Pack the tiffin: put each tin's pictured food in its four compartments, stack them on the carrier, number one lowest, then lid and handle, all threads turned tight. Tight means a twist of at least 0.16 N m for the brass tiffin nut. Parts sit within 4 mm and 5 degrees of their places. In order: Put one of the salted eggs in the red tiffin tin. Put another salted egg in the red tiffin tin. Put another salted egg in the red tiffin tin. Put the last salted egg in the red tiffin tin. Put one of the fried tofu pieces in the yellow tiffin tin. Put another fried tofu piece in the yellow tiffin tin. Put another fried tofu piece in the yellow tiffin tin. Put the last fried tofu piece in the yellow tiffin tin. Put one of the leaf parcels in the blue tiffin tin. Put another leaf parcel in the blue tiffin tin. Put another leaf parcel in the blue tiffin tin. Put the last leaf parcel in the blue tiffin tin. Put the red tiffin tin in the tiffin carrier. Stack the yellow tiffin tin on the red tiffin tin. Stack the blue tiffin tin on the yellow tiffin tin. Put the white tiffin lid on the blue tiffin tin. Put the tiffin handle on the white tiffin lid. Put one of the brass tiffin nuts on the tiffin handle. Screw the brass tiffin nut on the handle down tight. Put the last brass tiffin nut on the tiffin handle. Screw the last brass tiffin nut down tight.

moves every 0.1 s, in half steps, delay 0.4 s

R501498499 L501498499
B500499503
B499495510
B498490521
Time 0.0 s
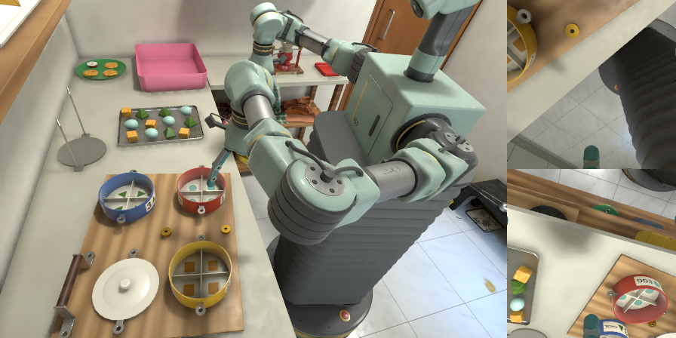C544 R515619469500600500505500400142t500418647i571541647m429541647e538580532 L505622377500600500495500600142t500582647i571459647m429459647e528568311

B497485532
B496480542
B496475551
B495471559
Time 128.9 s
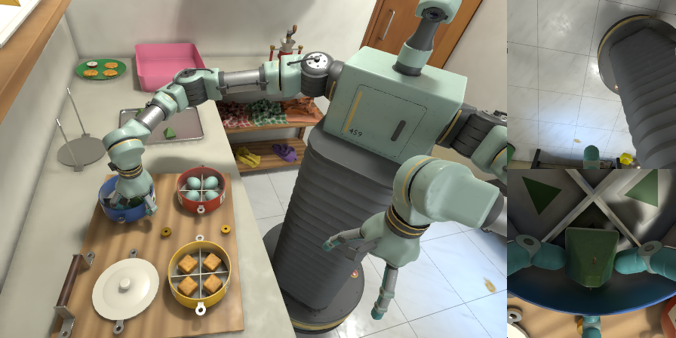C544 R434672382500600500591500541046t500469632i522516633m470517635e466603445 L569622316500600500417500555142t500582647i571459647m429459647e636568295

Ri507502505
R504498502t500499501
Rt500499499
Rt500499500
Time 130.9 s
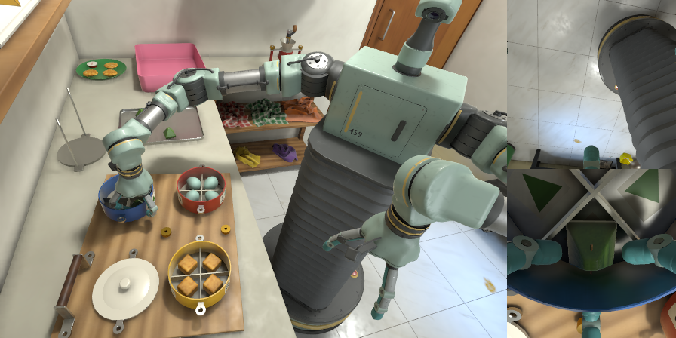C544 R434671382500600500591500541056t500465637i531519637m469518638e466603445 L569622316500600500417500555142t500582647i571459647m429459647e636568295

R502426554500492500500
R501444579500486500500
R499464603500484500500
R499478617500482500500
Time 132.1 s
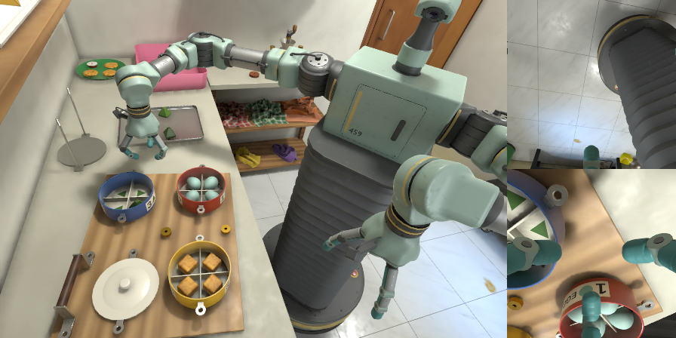C544 R433650421500600500581500559056t500464637i531518637m469518638e470588479 L569622316500600500417500555142t500582647i571459647m429459647e636568295

R500504624501480501500e545476562
R500506624501480501500e545480556
R500510624500480500500e541486549
R499512623500480500500
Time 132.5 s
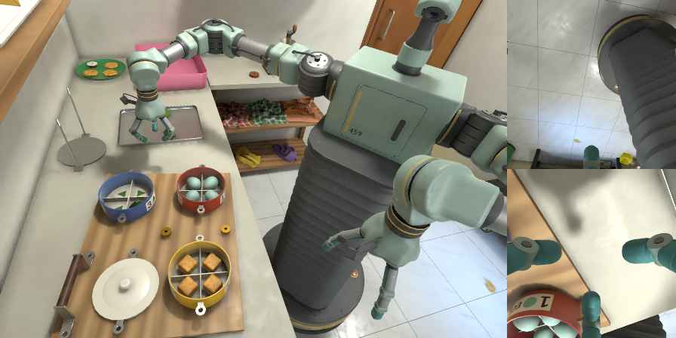C544 R432651447500600499571501570056t500464637i531518637m469518638e481581498 L569622316500600500417500555142t500582647i571459647m429459647e636568295

R499512615500482500500
R499512600500484500500
R500508575500488500500
R502504551501492501500
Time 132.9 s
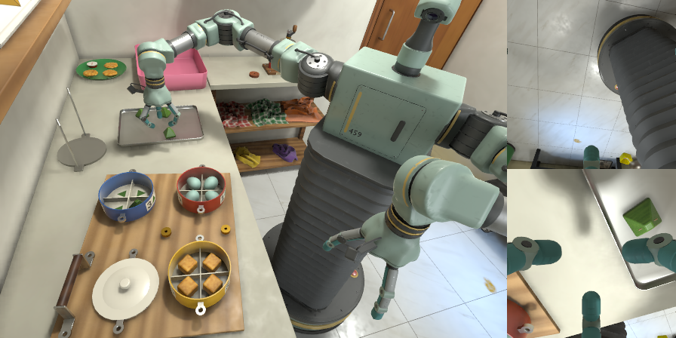C544 R432653469500600499562500579056t500464637i531518637m469518638e489577508 L569622316500600500417500555142t500582647i571459647m429459647e636568295

R502500526501496501500
R503498511
hold
hold
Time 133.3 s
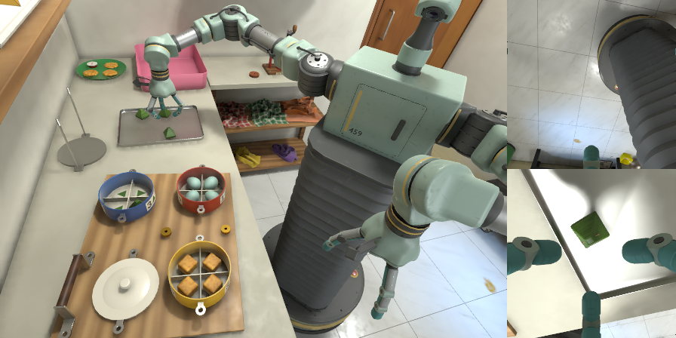C544 R431655484500600499555501584056t500464637i531518637m469518638e493575512 L569622316500600500417500555142t500582647i571459647m429459647e636568295

R501512499
R501530499
R499556499
R499572499500498500500
R499576499
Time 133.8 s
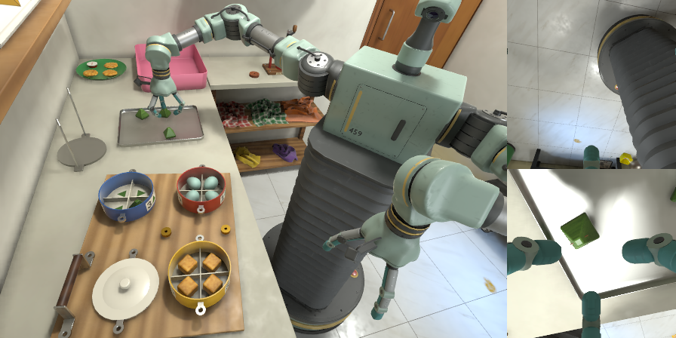C544 R431655486500600500554500584056t500464637i531518637m469518638e494575512 L569622316500600500417500555142t500582647i571459647m429459647e636568295

R501570499e479528481
R503558500
R503546500
R503530500
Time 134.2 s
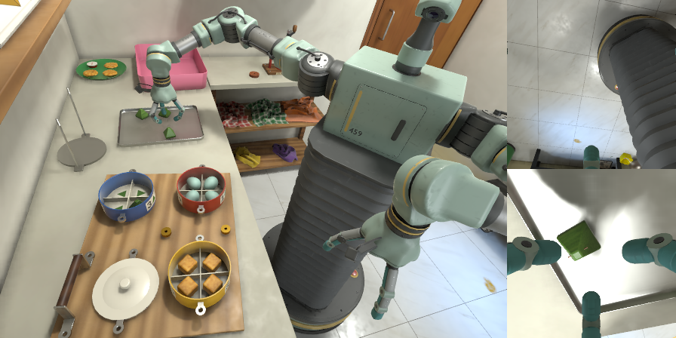C544 R431664486500600500554500584056t500464637i531518637m469518638e491578510 L569622316500600500417500555142t500582647i571459647m429459647e636568295

R503518500
hold
hold
hold
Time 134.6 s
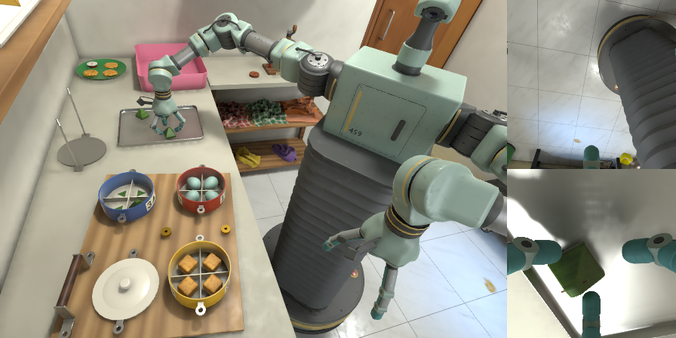C544 R431676485500600500553500585056t500464637i531518637m469518638e488582507 L569622316500600500417500555142t500582647i571459647m429459647e636568295

Rt500504496i495497495m504498495
Ri495497496
Rm504498496
Rt500502499i496498499m504498499
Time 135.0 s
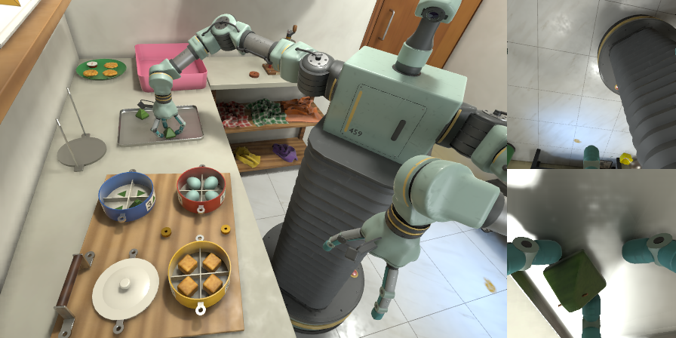C544 R431679485500600500553500584055t500465637i531518637m469518637e487582506 L569622316500600500417500555142t500582647i571459647m429459647e636568295

hold
Rt500501501i499499500m500499500
Ri497498498m502498498
Rt500502501i495497497m505497497
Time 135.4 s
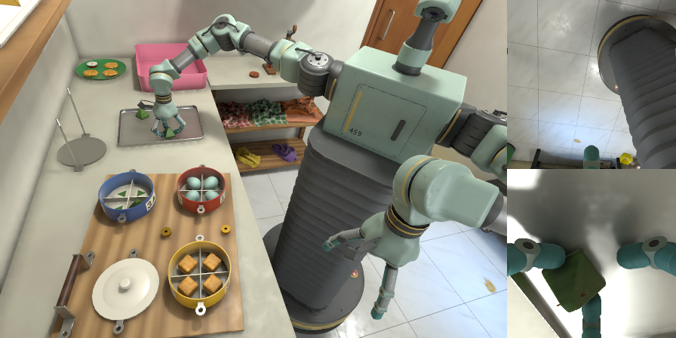C544 R431679485500600500553500585046t500468633i526515633m474515633e487582506 L569622316500600500417500555142t500582647i571459647m429459647e636568295

hold
Rt500505497i495497498m506495497
Rt500506496i496498499m506494498
Ri496498499
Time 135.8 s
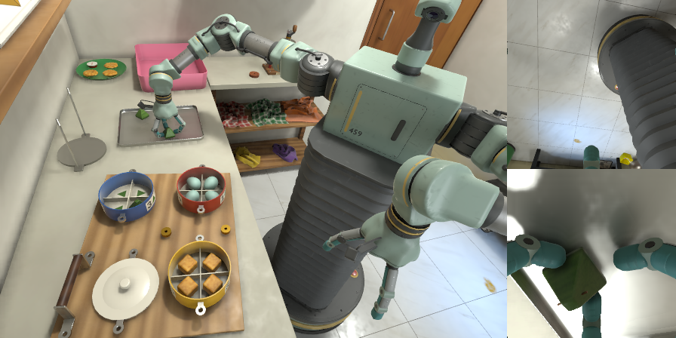C544 R431679485500600500553500585043t500468634i524514632m475515632e487582506 L569622316500600500417500555142t500582647i571459647m429459647e636568295

Rt500506496m506493497
hold
Ri498499501
Ri505503503
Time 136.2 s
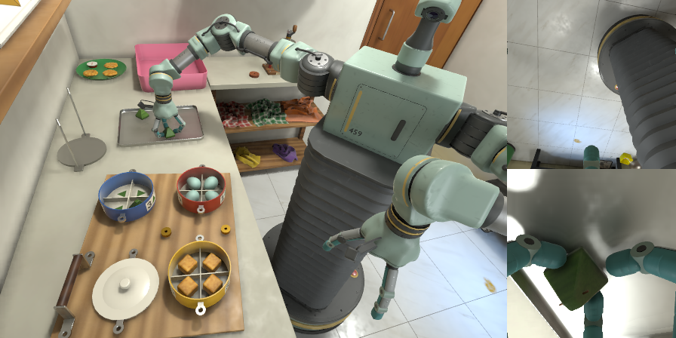C544 R431679485500600500553500585037t500469633i518510630m477516632e487582506 L569622316500600500417500555142t500582647i571459647m429459647e636568295

hold
hold
Ri505503502m505492496
Ri505503502
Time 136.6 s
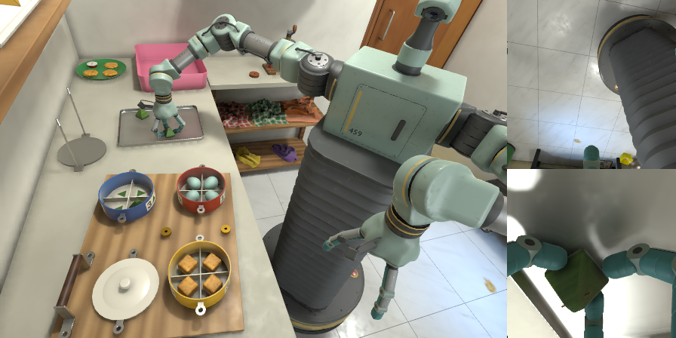C544 R431679485500600500553500585035t500470632i516510630m477516633e487582506 L569622316500600500417500555142t500582647i571459647m429459647e636568295

Ri505503502
Ri505503502
hold
hold
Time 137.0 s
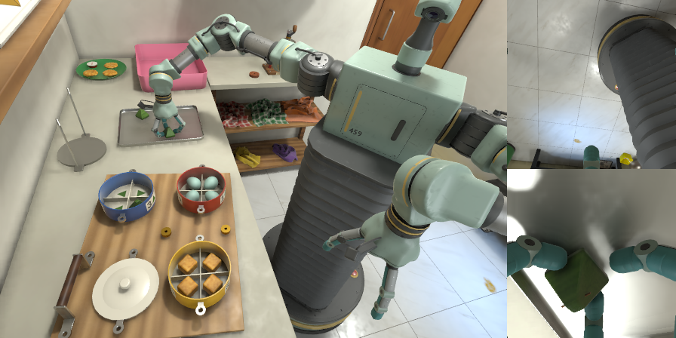C544 R431679485500600500553500585040t500470632i522513633m477516633e487582506 L569622316500600500417500555142t500582647i571459647m429459647e636568295

R503490500
R503478500
R503456500
R503434500
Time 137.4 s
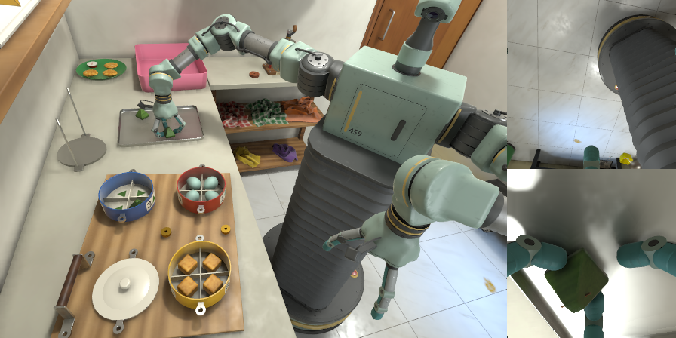C544 R431679485500600500553500585044t500470632i528516635m477516633e487582506 L569622316500600500417500555142t500582647i571459647m429459647e636568295

R503410497
R502398490
R501400472e511484509
R501416449
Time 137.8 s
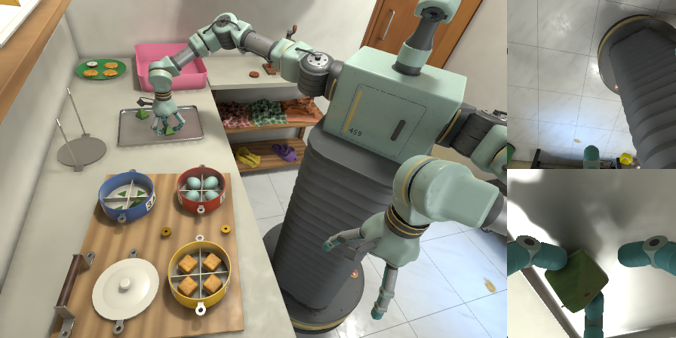C544 R431675485500600500553500585044t500470632i528516635m477516633e488581507 L569622316500600500417500555142t500582647i571459647m429459647e636568295

R501438417500498500500
R501458394
R500474378500496500500
R500482376
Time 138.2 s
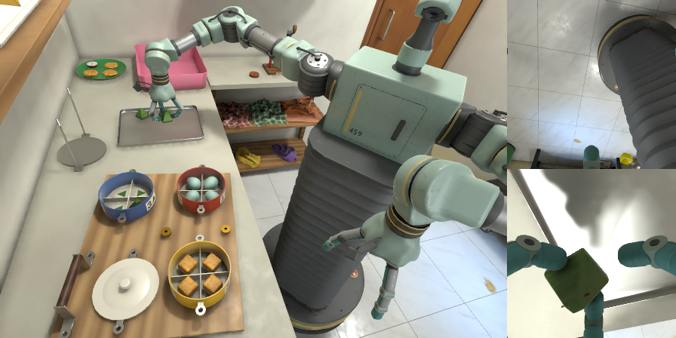C544 R431656481500600500553500584044t500470632i528516635m477516633e492577510 L569622316500600500417500555142t500582647i571459647m429459647e636568295

R500486373500496500500
R500490373
R502494371499496499500
R502494371
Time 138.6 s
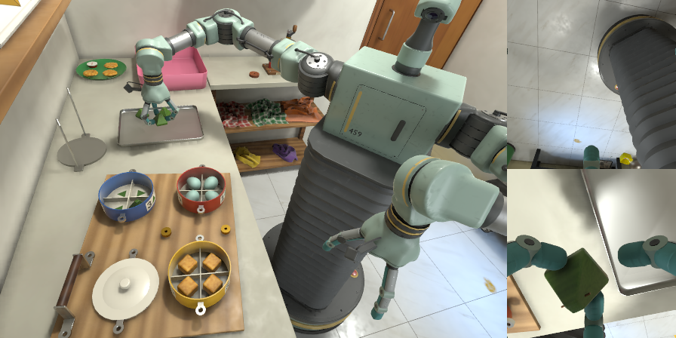C544 R430650460500600500552500586044t500470632i528516635m477516633e485578503 L569622316500600500417500555142t500582647i571459647m429459647e636568295

R500496373500496500500
R499498371e453530401
R500504373499496501500e457530391
R500504373499496501500e463526389
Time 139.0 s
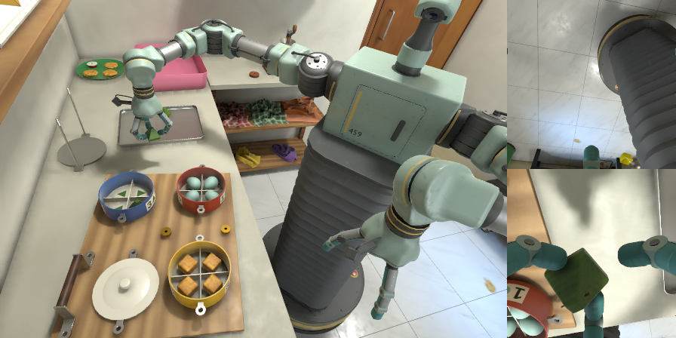C544 R429649437501600500550500587044t500470632i528516635m477516633e476584490 L569622316500600500417500555142t500582647i571459647m429459647e636568295

R503508384e471526395
R501508397
R502506424500498500500
R501502449
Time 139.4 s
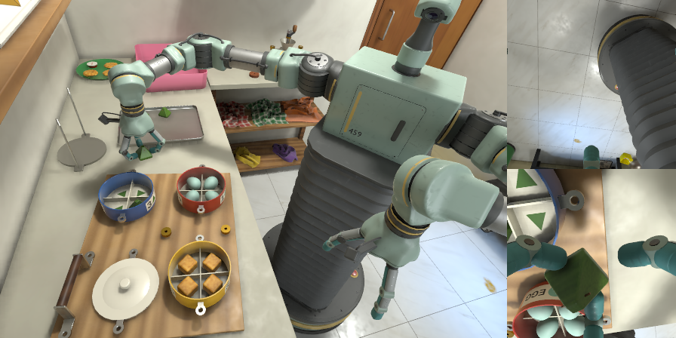C544 R429650413500600500548500588044t500470632i528516635m477516633e468590472 L569622316500600500417500555142t500582647i571459647m429459647e636568295

R503500475
hold
hold
hold
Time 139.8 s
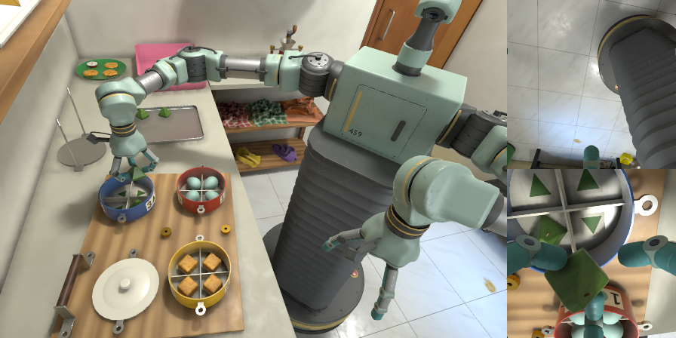C544 R428652397501600500547500588044t500470632i528516635m477516633e465593458 L569622316500600500417500555142t500582647i571459647m429459647e636568295

hold
hold
B496495504
B490486512
B483475521
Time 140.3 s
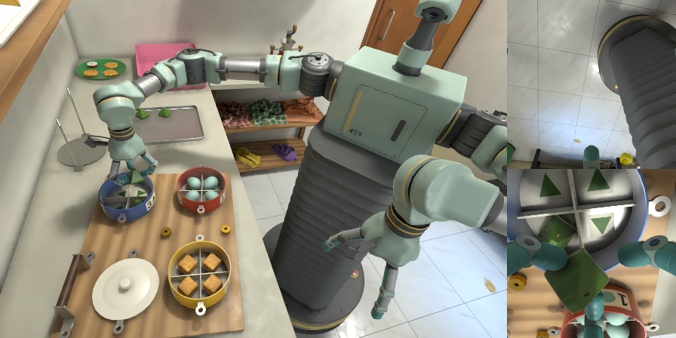C544 R428652396501600500547500588044t500470632i528516635m477516633e465593457 L569622316500600500417500555142t500582647i571459647m429459647e636568295

B477466529
B471457535
R497500506 B467451541
B464446545
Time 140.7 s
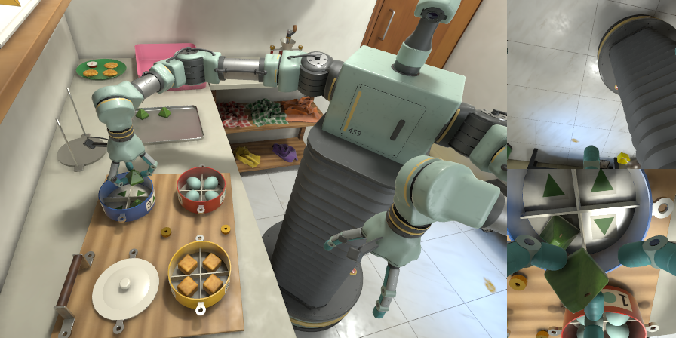C544 R428652395500600500544500590044t500470632i528516635m477516633e462593459 L571622320500600501415500553142t500582647i571459647m429459647e638568302

B462444548
B462443548
B464445546
B466449543
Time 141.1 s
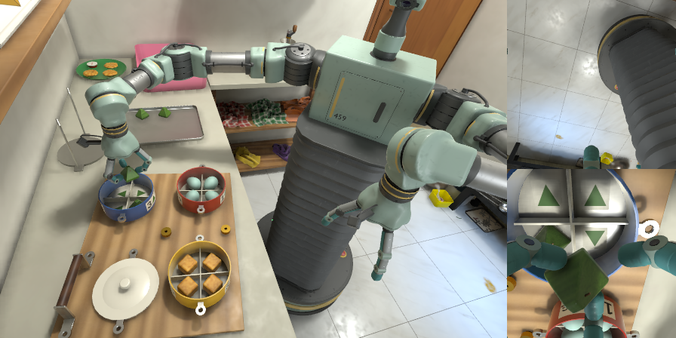C544 R423652398500600500536500593044t500470632i528516635m477516633e453593463 L572621336500600500410500545142t500582647i571459647m429459647e641568320

B470455538
B474462532
B480471525
B487481517
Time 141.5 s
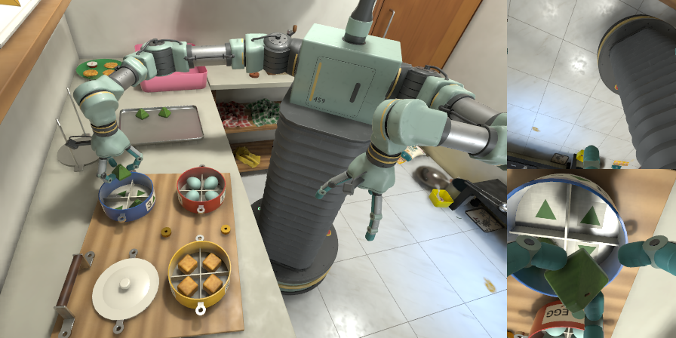C544 R416652399501600500523500597044t500470632i528516635m477516633e438593466 L573622358500600500405500532142t500582647i571459647m429459647e643568351

B495491507
hold
hold
hold
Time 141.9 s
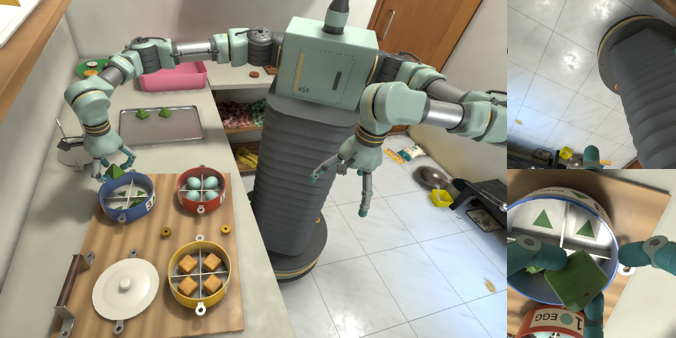C544 R412653399501600500514500599044t500470632i528516635m477516633e427593468 L571622372500600500403500524142t500582647i571459647m429459647e643568373

hold
hold
hold
hold
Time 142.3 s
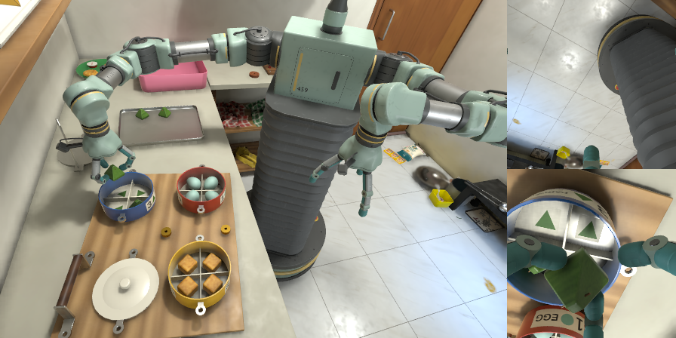C544 R412652397500600500513500599044t500470632i528516635m477516633e425593468 L572622371500600500403500523142t500582647i571459647m429459647e642568376

hold
hold
hold
hold
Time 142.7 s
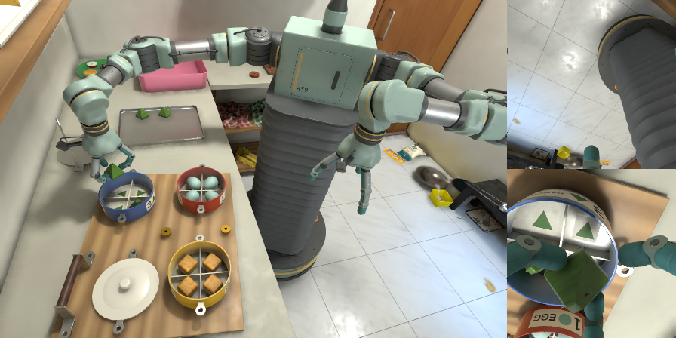C544 R411652399501600500514500599044t500470632i528516635m477516633e425593468 L571622373500600500403500523142t500582647i571459647m429459647e642568376

R498506507500502500500
R496518510500504500500
R493538513499506501500
R494556511
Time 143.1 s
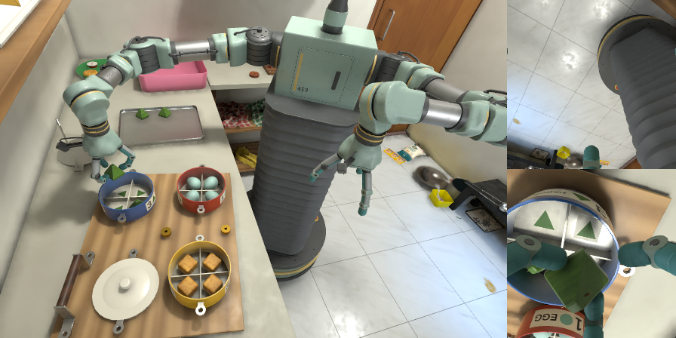C544 R412652398500600500513500599044t500470632i528516635m477516633e425593468 L571622372500600500403500523142t500582647i571459647m429459647e642568376

R497566508
R501566504500502500500
R504554502
R503542500
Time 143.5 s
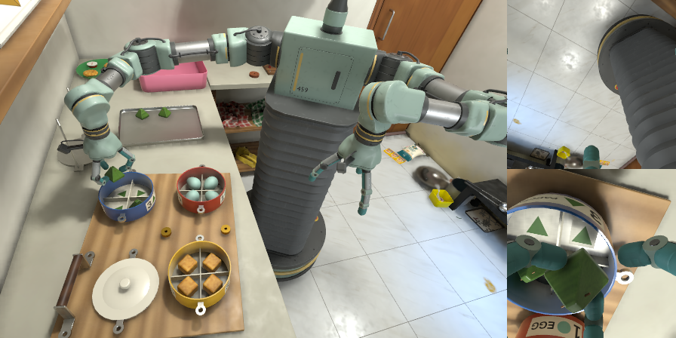C544 R410659400500600500516500599044t500470632i528516635m477516633e425595470 L571622372500600500403500523142t500582647i571459647m429459647e642568376

R503524500
R501514501
hold
R503500503
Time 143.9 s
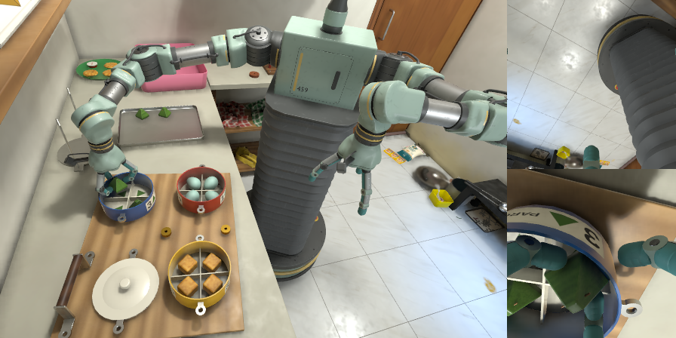C544 R410669400500600500517500599044t500470632i528516635m477516633e426599469 L571622372500600500403500523142t500582647i571459647m429459647e642568376

hold
hold
hold
Rt500503499i503501501m503496498
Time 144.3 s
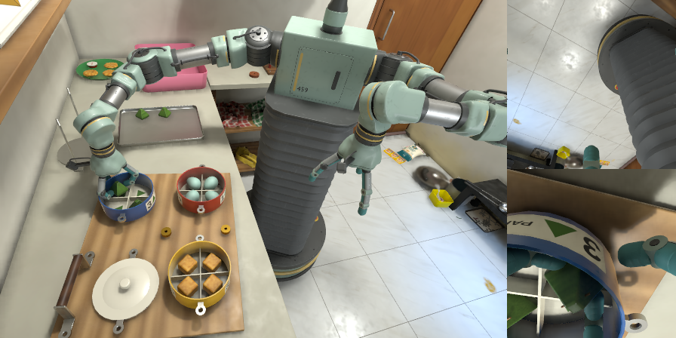C544 R410672400500600500517500599044t500470632i528516635m477516633e426601468 L571622372500600500403500523142t500582647i571459647m429459647e642568376

Rt500501500i500501500m501500500
Rt500498502i501501502m499501500
Rt500497503i502501503m497501500
Rt500498503i502501503m496501500
Rt500499501i500500501m493503504
Rt500499500i500500499
hold
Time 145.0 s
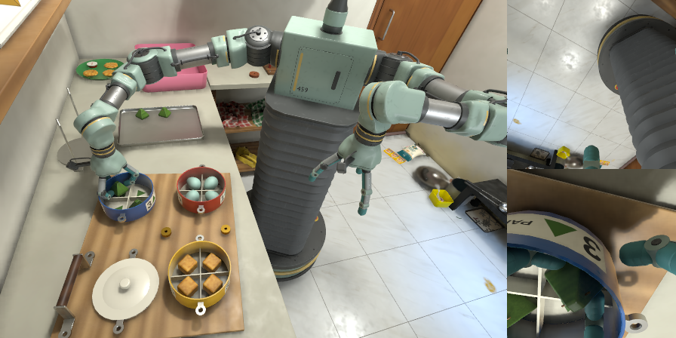C544 R410672400500600500517500599046t500469633i529517636m477517633e426601469 L571622372500600500403500523142t500582647i571459647m429459647e642568376

Rt500499500m497500502
Rm498500502
Rm497500502
Rt500500501
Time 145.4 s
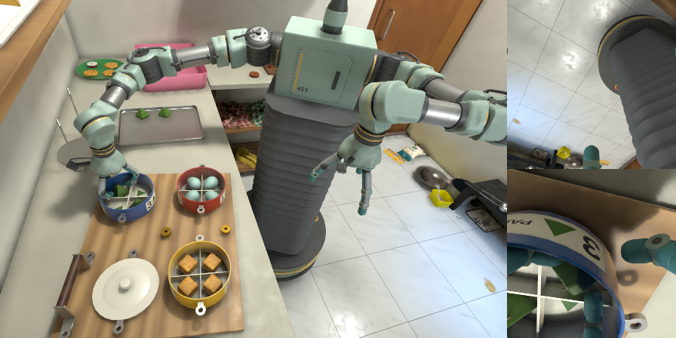C544 R410672400500600500517500599052t500467635i530518638m472519635e426601469 L571622372500600500403500523142t500582647i571459647m429459647e642568376

Rt500499501
Rt500499501m497501502
Rt500499501
hold
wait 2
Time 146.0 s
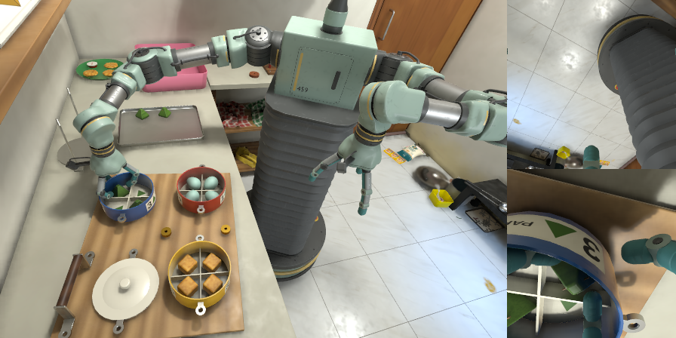C544 R410672400501600500517500599054t500465637i530518637m470519637e426601468 L571622372500600500403500523142t500582647i571459647m429459647e642568376

R504492502
R504480502m497501501
R503456500m497501501
R501432504m500500499
R501414516500504503500m501499499
R501412535501508501500t500499500
R499426562500514500500
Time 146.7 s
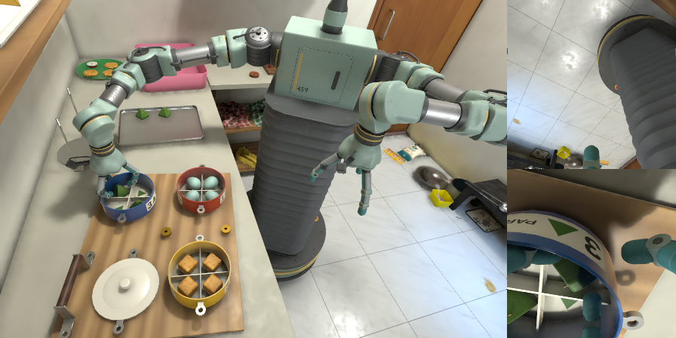C544 R410670400501600500517500599056t500465637i530518637m468519638e426601469 L571622372500600500403500523142t500582647i571459647m429459647e642568376

R494446589500520500500
R490466612500526500500i501500500
R490478623500528500500
R491486630501530499500
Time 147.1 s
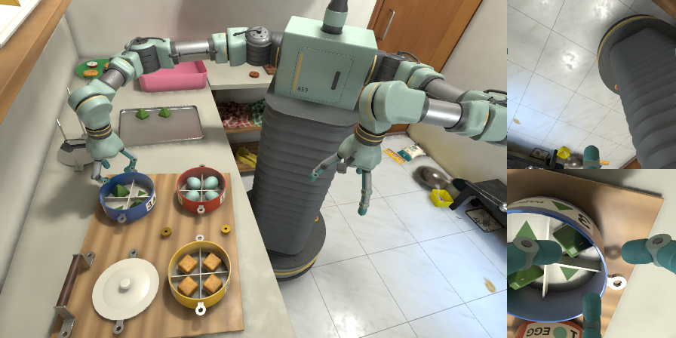C544 R410656404500600500520500598056t500465637i530518637m468519638e425595472 L571622372500600500403500523142t500582647i571459647m429459647e642568376

R493490631501530499500
R493494631501532499500
R490496631500530500500
R490500631500530500500
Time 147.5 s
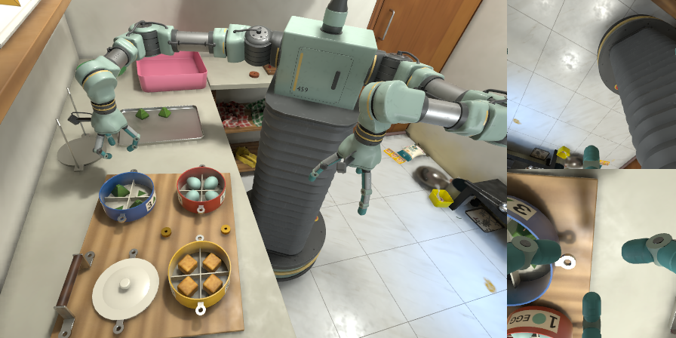C544 R408650426499600500537500593056t500464637i531518637m468519638e423587496 L571622372500600500403500523142t500582647i571459647m429459647e642568376

R490500631500530500500e536462598
R490502631500532500500
R490502631500532500500
R491504630500530500500
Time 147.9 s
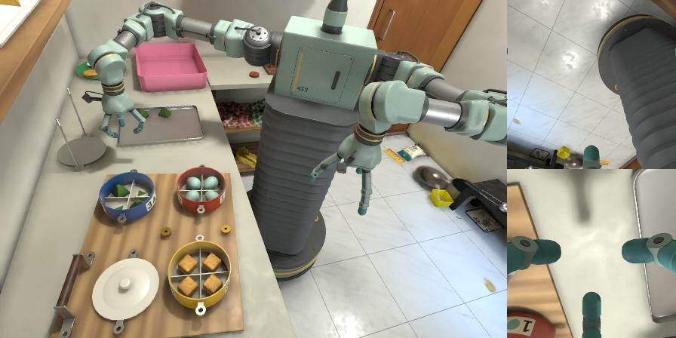C544 R406650450499600500554500584056t500464637i531518637m468519637e427577517 L571622372500600500403500523142t500582647i571459647m429459647e642568376

R491506630500530500500
R491510630500530500500e551486573
R490512628500530500500e551494568
R490512620500528500500e545498556
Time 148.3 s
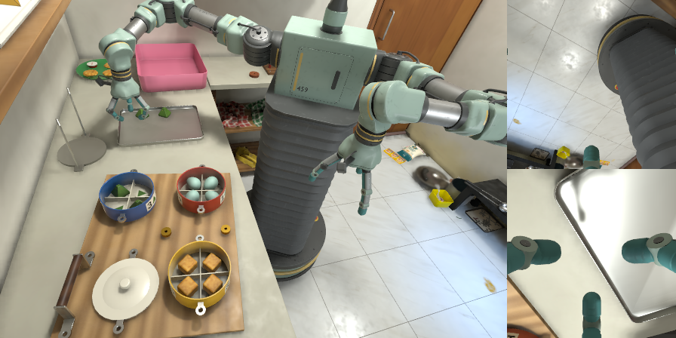C544 R404651474500600500570500571056t500464637i531518637m468519637e436571534 L571622372500600500403500523142t500582647i571459647m429459647e642568376

R492512607500526500500e540496545
R495508582500520500500e529502533
R499504557500514500500
R499500528
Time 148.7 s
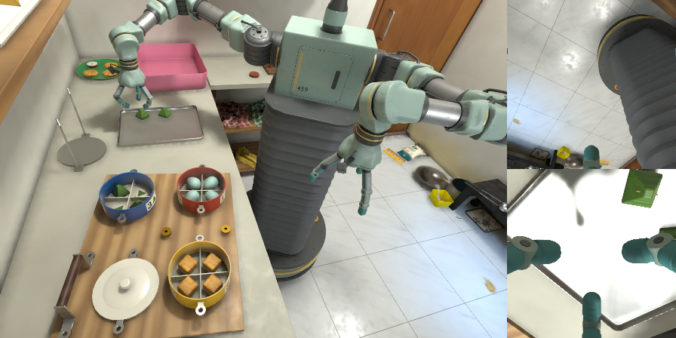C544 R402654497500600500582500557056t500464637i531518637m468519638e445569547 L571622372500600500403500523142t500582647i571459647m429459647e642568376

hold
hold
hold
hold
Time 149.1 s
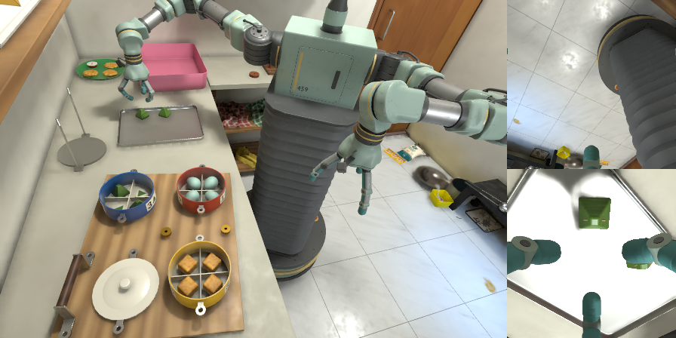C544 R401655508500600499587500549056t500464637i531518637m468519637e450569552 L571622372500600500403500523142t500582647i571459647m429459647e642568376

R503512500
R503532500500502500500
R504558499
R504572499503504500500
R503576500
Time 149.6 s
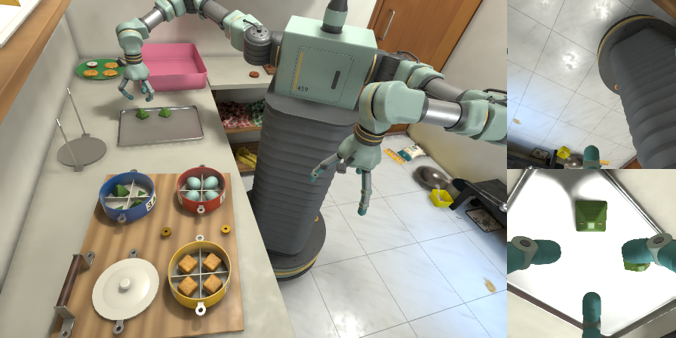C544 R401655509500600500588500548056t500464637i531518637m468519638e450569552 L571622372500600500403500523142t500582647i571459647m429459647e642568376

R503570500e483538485
R503558500499502501500e486536488
R504548502e492534494
R501528501
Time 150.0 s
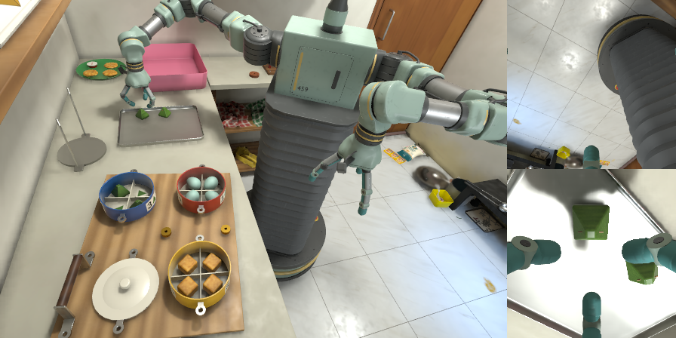C544 R401666508500600501588499547056t500464637i531518637m468519638e447574550 L571622372500600500403500523142t500582647i571459647m429459647e642568376

R501518501
R501508501
hold
hold
